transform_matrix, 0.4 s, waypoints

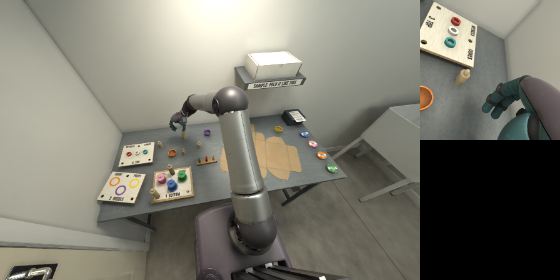R 645 226 152, 0 0 -100, 36 93 0, 38, tips 15 20 124, 24 73 125, 6 74 126, -10 40 66, -21 40 59. Base. Camera 18 141 787, 62 -11 -78, -17 -98 0
matrix: -0.932 0.362 -0.001 0.645 0.362 0.932 0.000 0.226 0.001 -0.001 -1.000 0.152; gripper: 0.038; thumb: 0.015 0.020 0.124; index: 0.024 0.073 0.125; middle: 0.006 0.074 0.126; ring: -0.010 0.040 0.066; little: -0.021 0.040 0.059
base: 0.000 0.000 0.000

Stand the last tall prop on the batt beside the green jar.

matrix: -0.881 0.472 -0.003 0.689 0.472 0.881 -0.001 0.208 0.002 -0.002 -1.000 0.132; ring: -0.010 0.040 0.065
